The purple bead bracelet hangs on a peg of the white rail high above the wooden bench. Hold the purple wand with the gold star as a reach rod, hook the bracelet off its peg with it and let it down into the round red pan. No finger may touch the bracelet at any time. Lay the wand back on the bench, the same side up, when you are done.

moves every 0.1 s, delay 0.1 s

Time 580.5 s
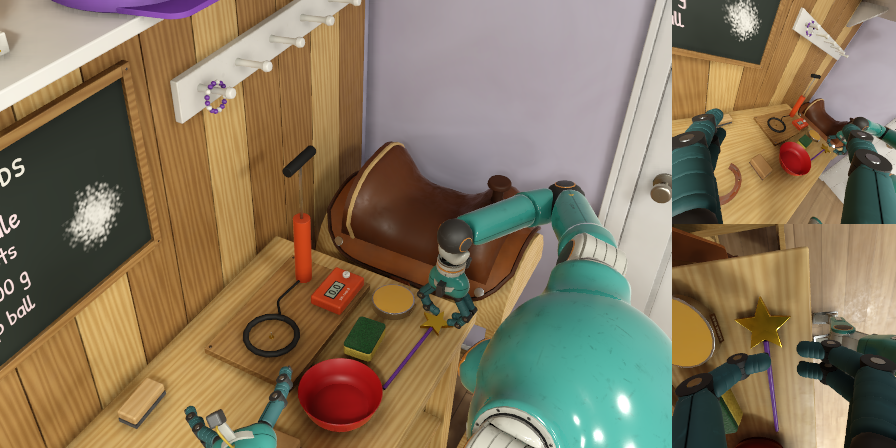C539 R561811552500600500583500444025t500479629i512520631m488520631e626758589 L467727431484522596590462523126t500575645i512426647m488426647e512775351

R494502497m500499500
R487504493t500503499i500498499m500498499
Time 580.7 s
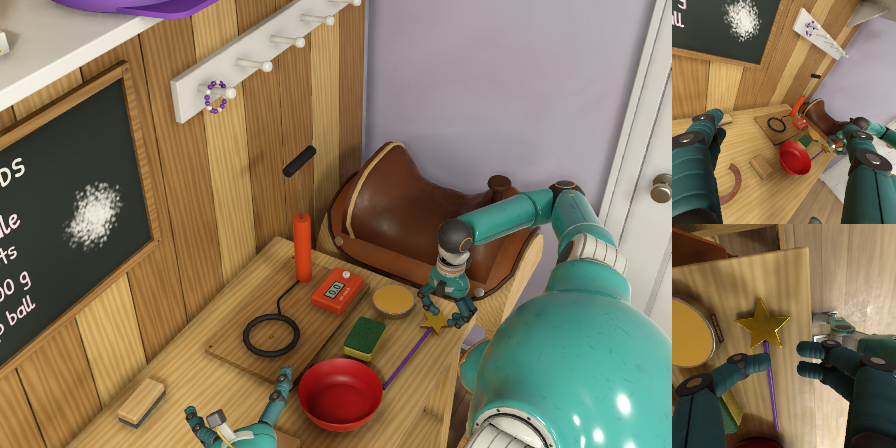C539 R561811552500600500583500444025t500479629i512520631m488520631e626758589 L467727431484522596590462523126t500575645i512426647m488426647e512775351

R480507490t500502500i500498500m500498500
R476509488t500503499i500498499m500498499
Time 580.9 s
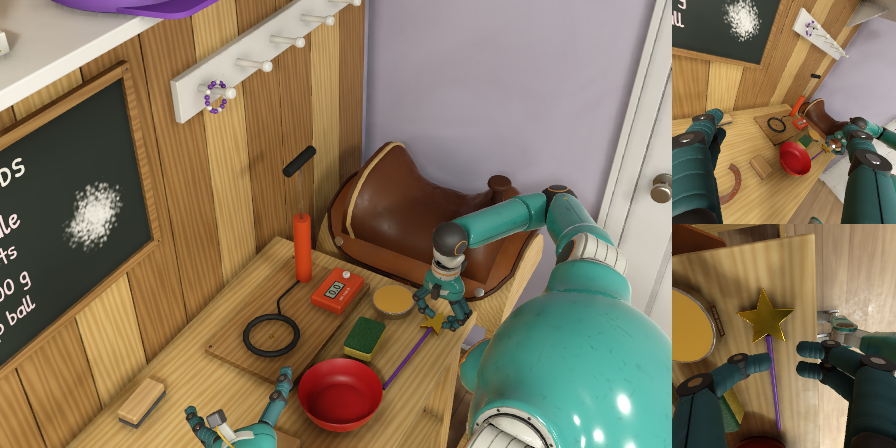C539 R558812550500600499583500444023t500480629i512520630m488519630e623761589 L467727431484522596590462523126t500575645i512426647m488426647e512775351

R479513489t500504498i500496499m500496499
R485517492t500501500i500499500m500499500
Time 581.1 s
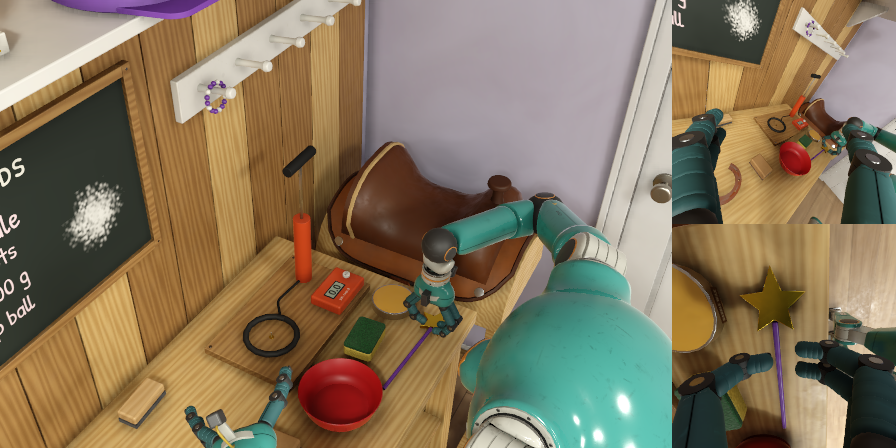C539 R552814547500600499583500444020t500481629i512518630m488518630e616765588 L467727431484522596590462523126t500575645i512426647m488426647e512775351

R492517496t500502500i500498500m500498500
R497514498t500498502i500501501m500501501
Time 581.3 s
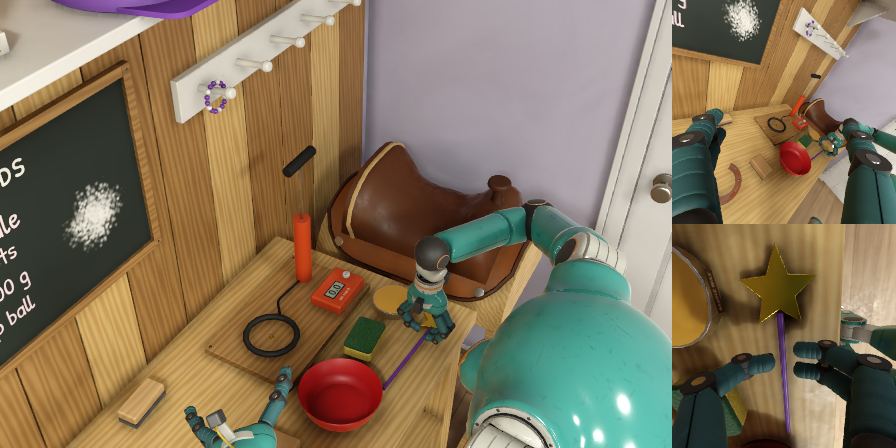C539 R549818546500600500583500444017t500483628i512517630m488517630e613768586 L467727431484522596590462523126t500575645i512426647m488426647e512775351

R500508500t500498501
hold
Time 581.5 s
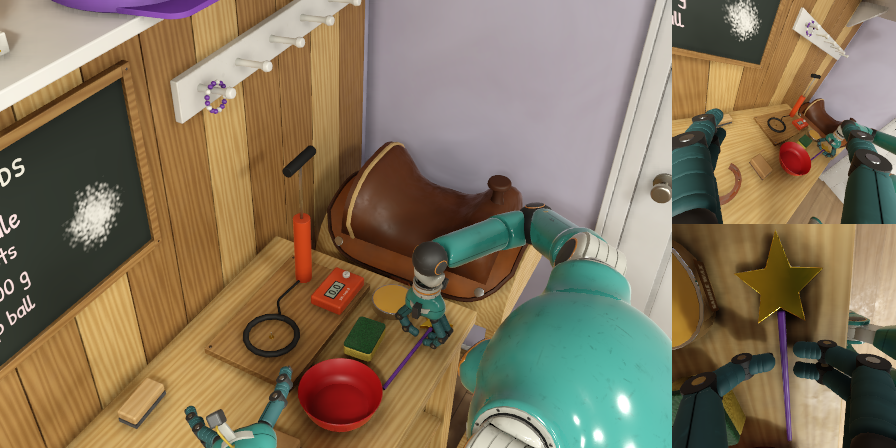C539 R549821546500600499583500444018t500482629i512517630m488517630e612770585 L467727431484522596590462523126t500575645i512426647m488426647e512775351

hold
Rm500501500
R500500500
R499502499500499500500
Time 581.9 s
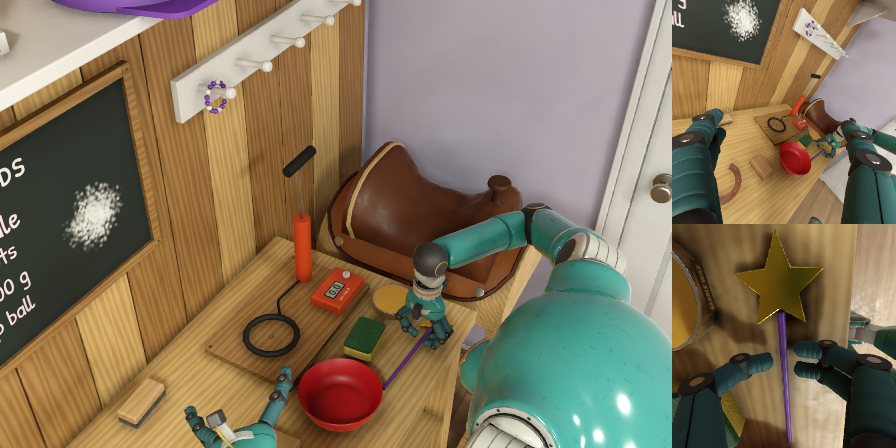C539 R549821546500600500583500444020t500481629i512518630m488517630e613770585 L467727431484522596590462523126t500575645i512426647m488426647e512775351

R498504499
R498505499
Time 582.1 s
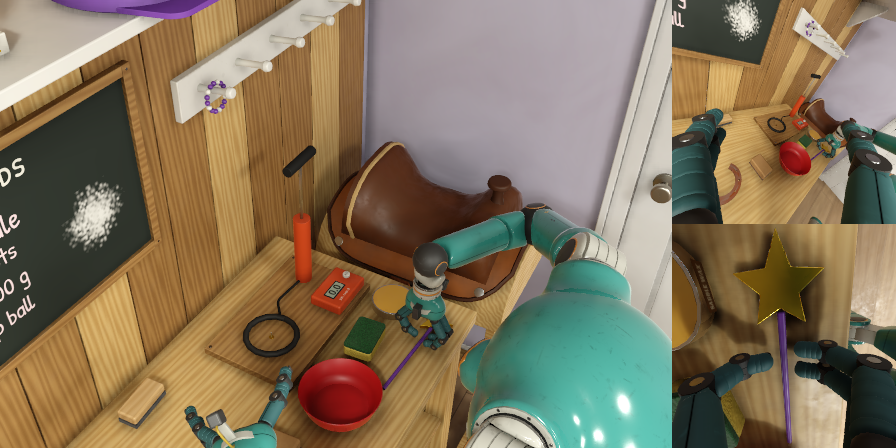C539 R549822546500600500583500444020t500481629i512518630m488518630e612771585 L467727431484522596590462523126t500575645i512426647m488426647e512775351

R498505499
R499505499
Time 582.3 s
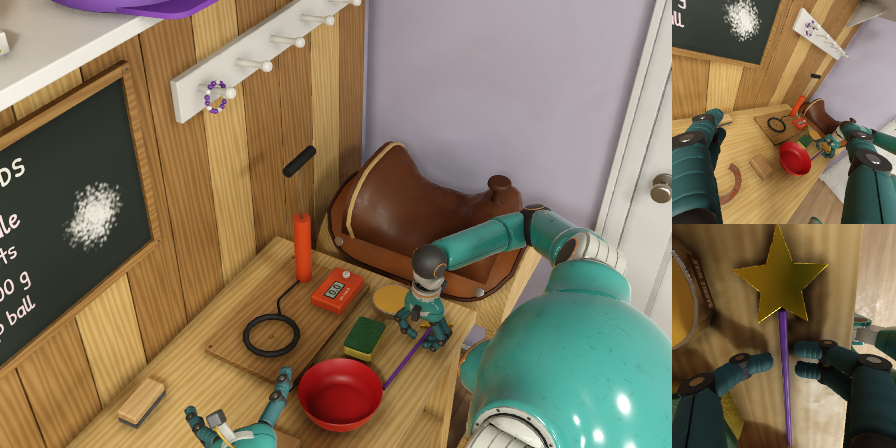C539 R549823545500600500583500445020t500481629i512518630m488518630e612771585 L467727431484522596590462523126t500575645i512426647m488426647e512775351

R500505499
R500505500
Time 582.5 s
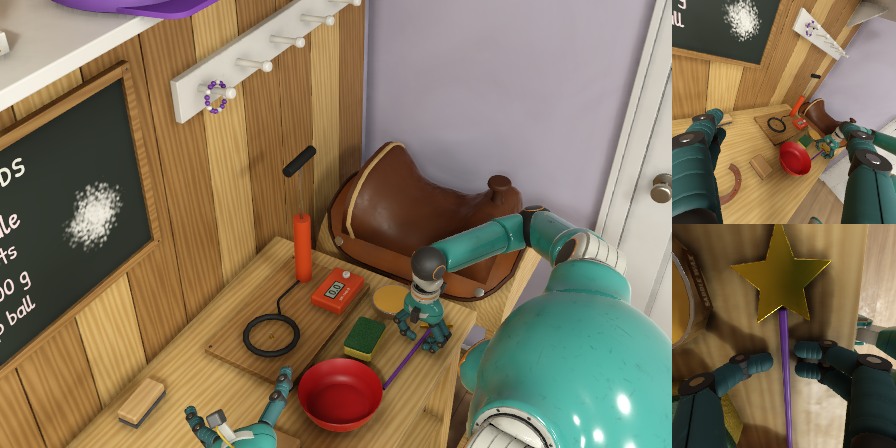C539 R548824545500600500583500445020t500481629i512518630m488518631e612772585 L467727431484522596590462523126t500575645i512426647m488426647e512775351

R500500500
hold
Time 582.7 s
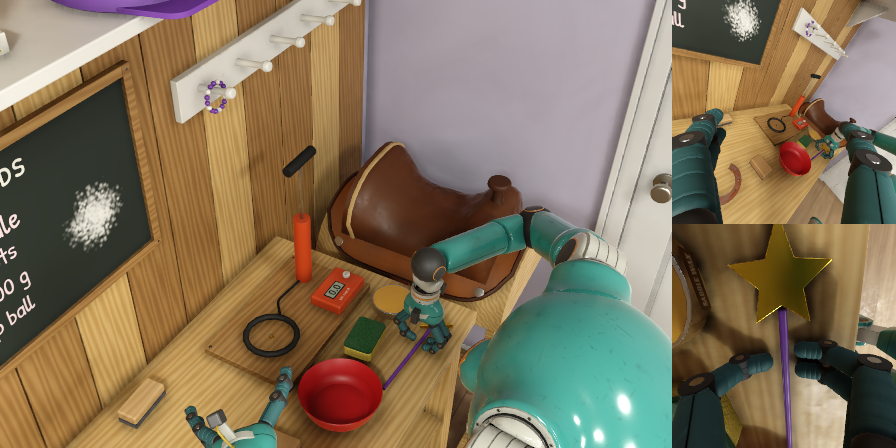C539 R548824545500600500583500445020t500481629i512518630m488518630e612772584 L467727431484522596590462523126t500575645i512426647m488426647e512775351

hold
hold
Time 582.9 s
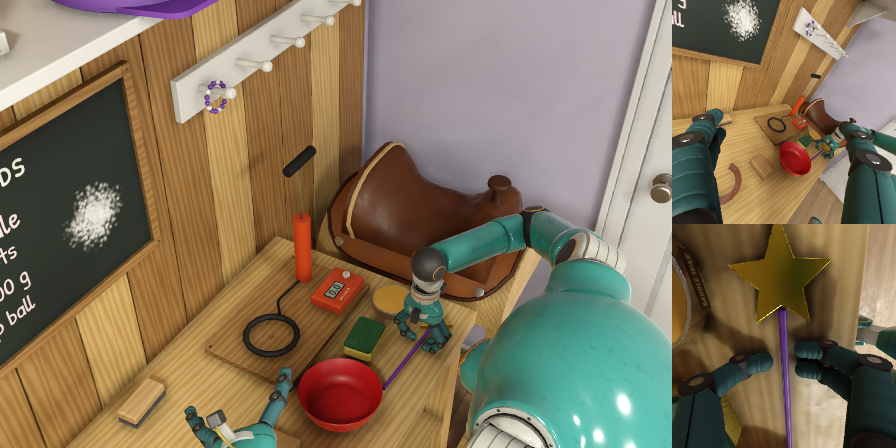C539 R548824545500600500583500445020t500481629i512518630m488518630e612772584 L467727431484522596590462523126t500575645i512426647m488426647e512775351

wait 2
R500502500t500505500i500495500m500495500
R500504500
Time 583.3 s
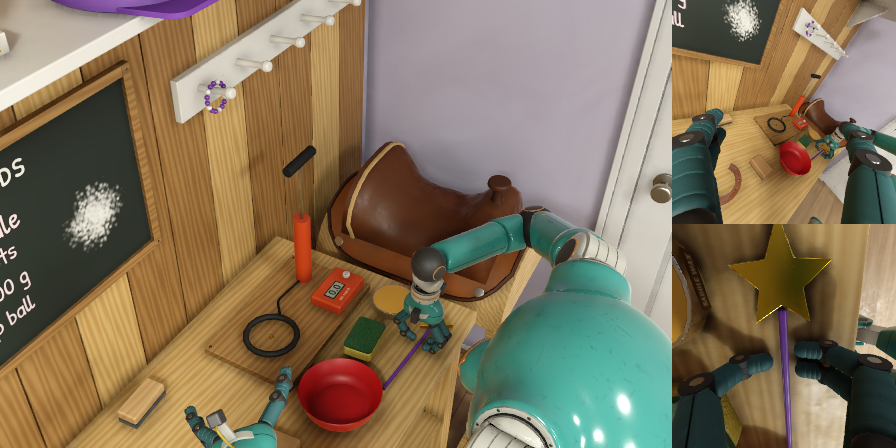C539 R548824545500600500583500445020t500481629i512518630m488518630e612772584 L467727431484522596590462523126t500575645i512426647m488426647e512775351

hold
Rt500503501i500496501m500496501
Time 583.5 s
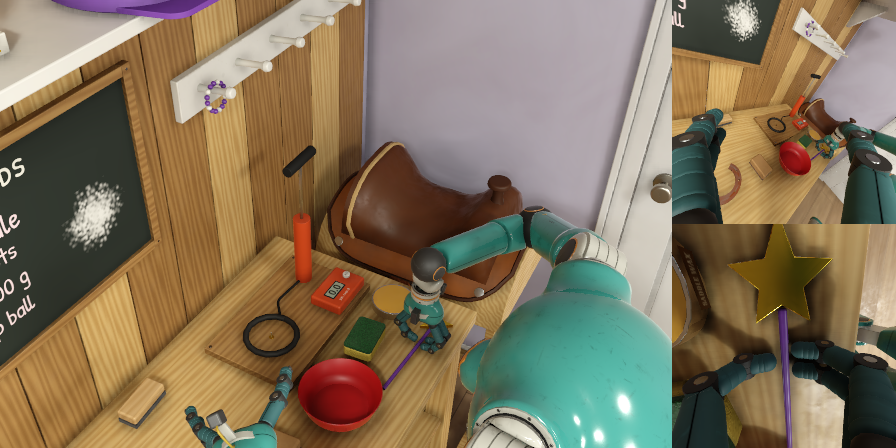C539 R548824545500600500583500445012t500485629i512514630m488514630e612772584 L467727431484522596590462523126t500575645i512426647m488426647e512775351

Ri500496501m500496501
Rt500503501i500496501m500496501
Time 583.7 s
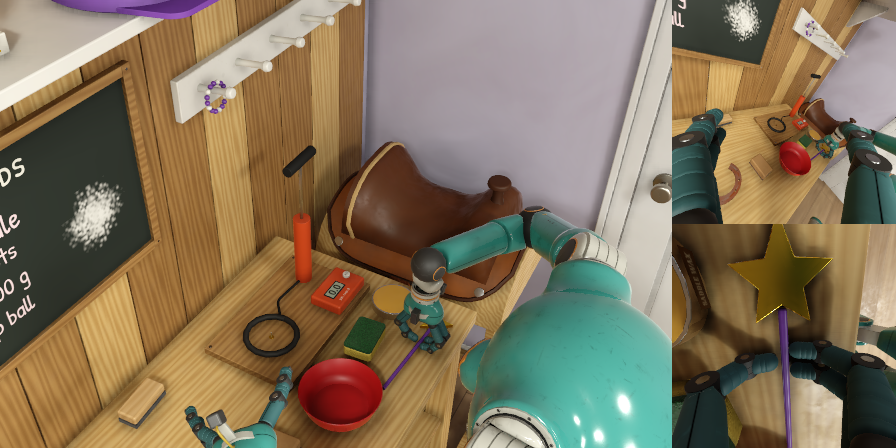C539 R548824545500600500583500445009t500486629i512512630m488513630e612772584 L467727431484522596590462523126t500575645i512426647m488426647e512775351

Rt500503501i500496501m500496501
Rt500499500i500500501m500496500
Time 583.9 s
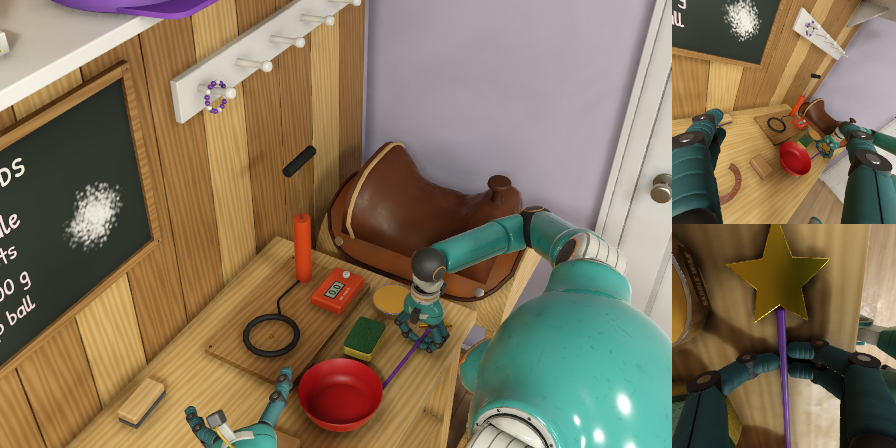C539 R548824545500600500583500445006t500487629i512510630m488510630e612772584 L467727431484522596590462523126t500575645i512426647m488426647e512775351

Rt500501499i500499499m500498499
Rt500507495i500494496m500494496
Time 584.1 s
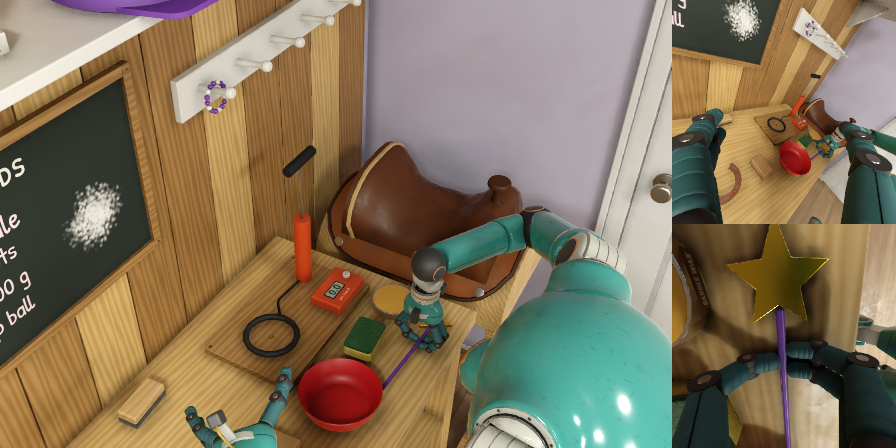C539 R548824545500600500583500445005t500487629i512510630m488509630e612772584 L467727431484522596590462523126t500575645i512426647m488426647e512775351

Rt500513491i500490494m500491494
Rt500515491i500489494m500489494
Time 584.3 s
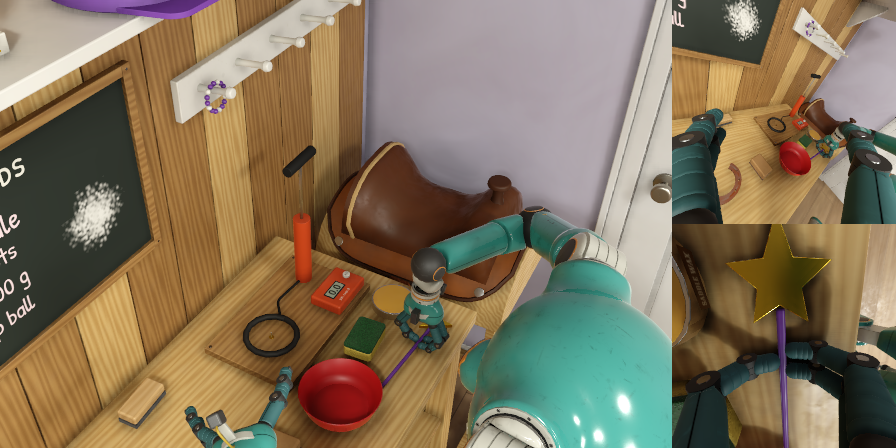C539 R548824545500600500583500445004t500488628i512509629m488509629e612772584 L467727431484522596590462523126t500575645i512426647m488426647e512775351

Ri500489495
hold
R500501500
R503493502
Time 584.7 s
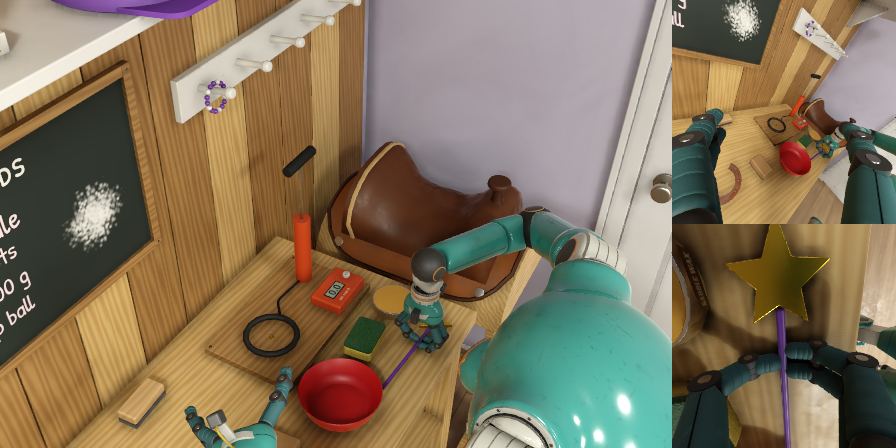C539 R548824545500600500583500445003t500489628i512509629m488509629e612772584 L467727431484522596590462523126t500575645i512426647m488426647e512775351

R506483503499501500500
R507474505496505502500
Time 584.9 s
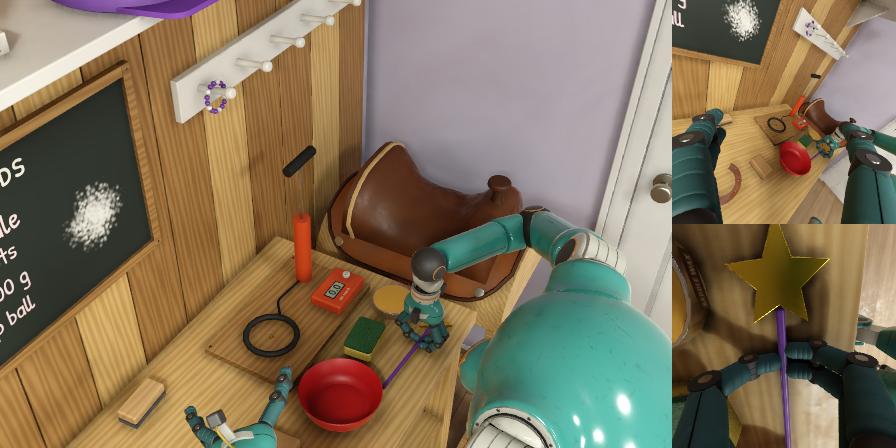C539 R549823545500600500583500445003t500489628i512509630m488509630e612771585 L467727431484522596590462523126t500575645i512426647m488426647e512775351

R507471507494509503500
R506476508491512503500
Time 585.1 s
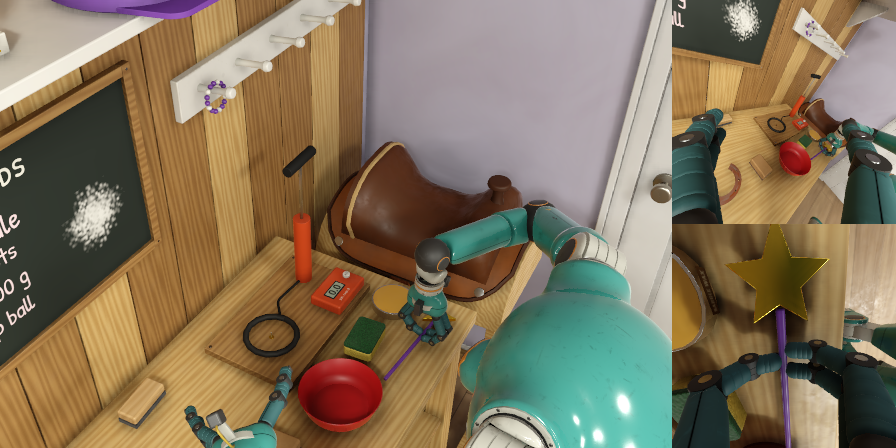C539 R550819546499600498582499443003t500489628i512509630m488509630e615768586 L467727431484522596590462523126t500575645i512426647m488426647e512775351

R503482507490514503500
R500487505489514503500
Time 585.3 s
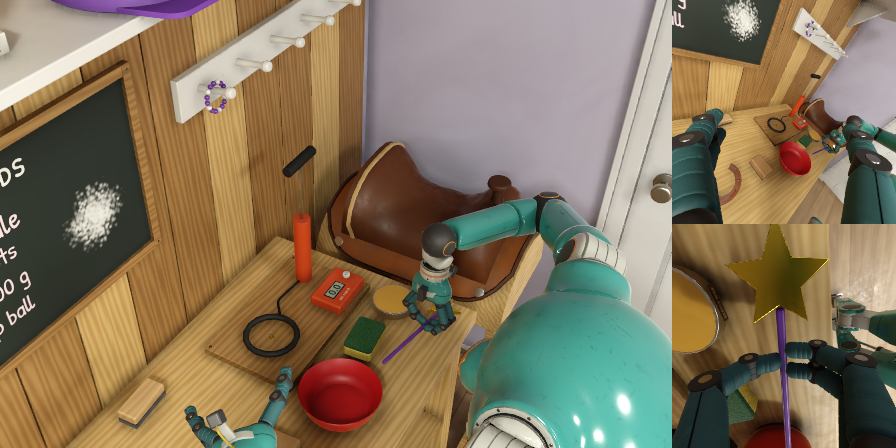C539 R552812548496599491576497435003t500489628i512509630m488509630e620764588 L467727431484522596590462523126t500575645i512426647m488426647e512775351

R499490504489514503500
R497491504489514503500
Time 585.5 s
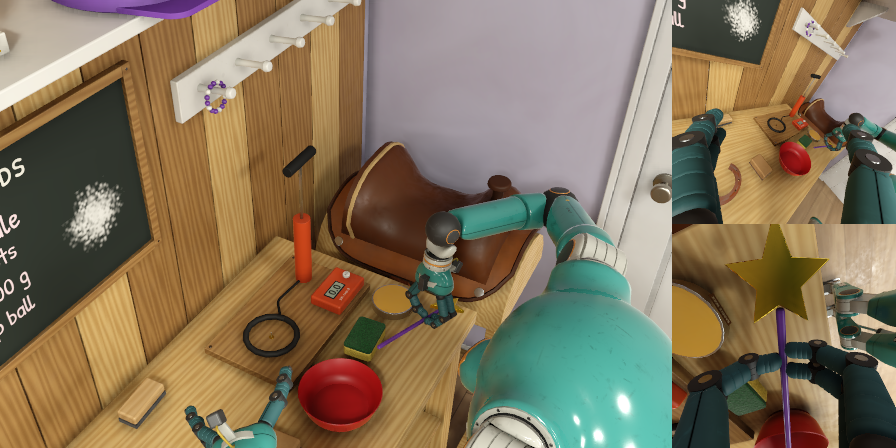C539 R551809549492598484569494427003t500489628i512509630m488509630e624762588 L467727431484522596590462523126t500575645i512426647m488426647e512775351

R495490503489514503500i500488493m500488493
R492489502488514502500
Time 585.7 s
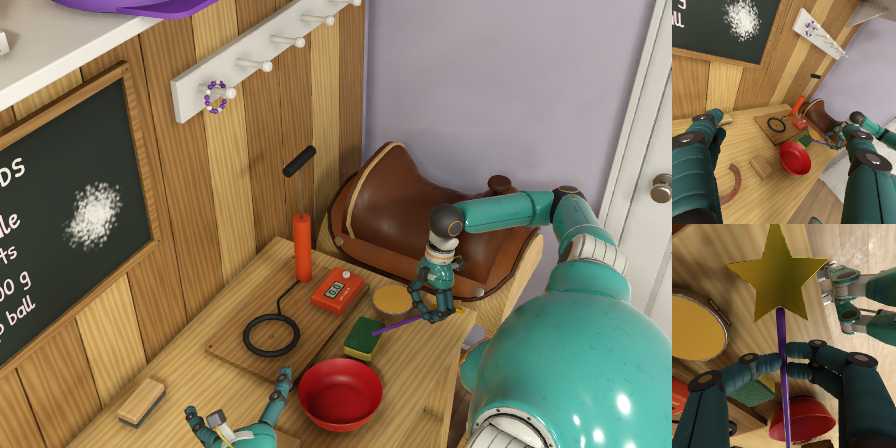C539 R551807550487596477560489421003t500489628i512509630m488509630e628761588 L467727431484522596590462523126t500575645i512426647m488426647e512775351

R491489502488513502500
R489487502487512502500
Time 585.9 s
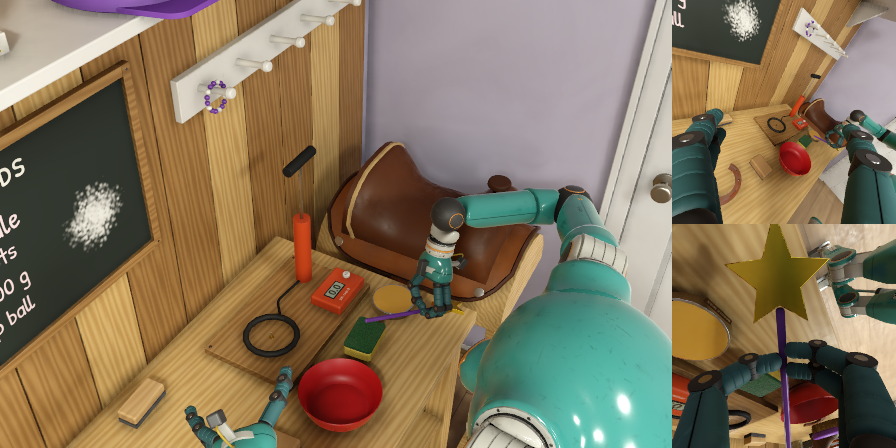C539 R549804550483594470552482416003t500489628i512509630m488509630e630761588 L467727431484522596590462523126t500575645i512426647m488426647e512775351

R487484502486512502500
R485481501486512501500
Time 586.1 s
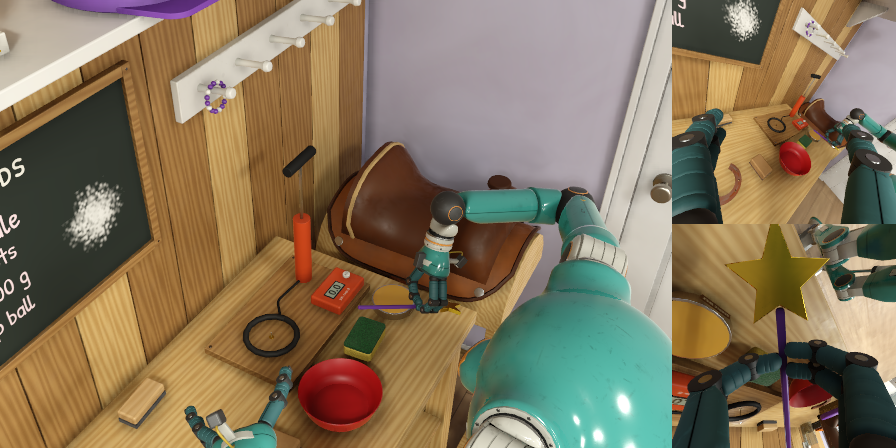C539 R547802550479591465546477414003t500489628i512509630m488509630e632761587 L467727431484522596590462523126t500575645i512426647m488426647e512775351

R483479501486511501500
R481476501485510501500
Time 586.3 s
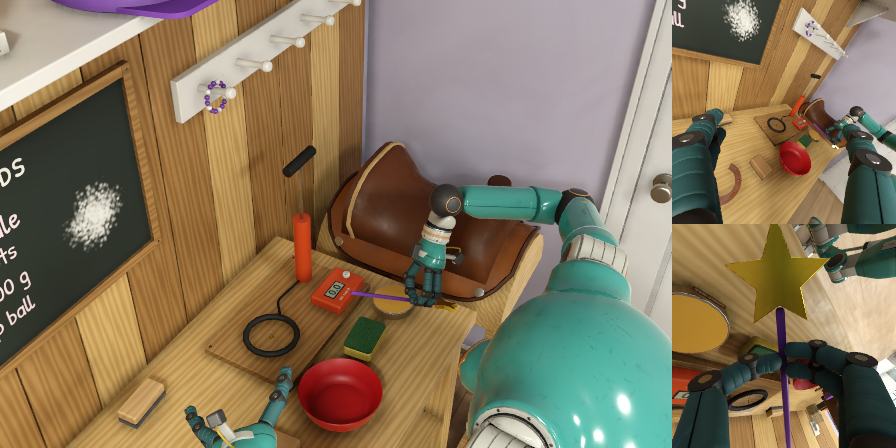C539 R543797550473586456536466413003t500489628i512509630m488509630e631762587 L467727431484522596590462523126t500575645i512426647m488426647e512775351

R481474502484509501500
R481472502483507501500
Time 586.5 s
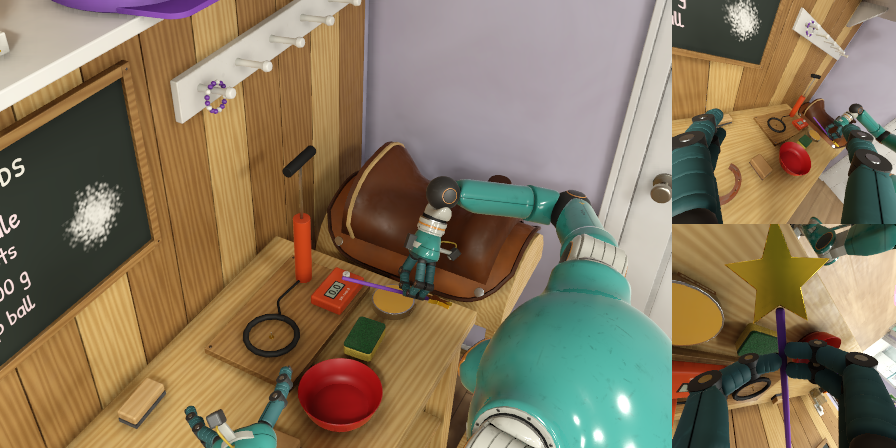C539 R540793551470582450531459414003t500489628i512509630m488509630e629763587 L467727431484522596590462523126t500575645i512426647m488426647e512775351

R482469502483506500500
R482468502483506500500
